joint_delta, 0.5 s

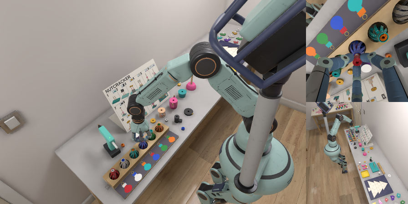R joints -34 31 98 -6 45 19, 415 288 113, -1 0 -100, 95 32 -1, 17, tips 0 -16 146, 14 8 146, -15 8 146. Torso joints 282. Base. Camera -55 686 970, 49 -53 -70, -77 -63 -6

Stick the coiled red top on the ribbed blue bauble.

R501516501498482501485t500502499i498499499m503499499 B500500500
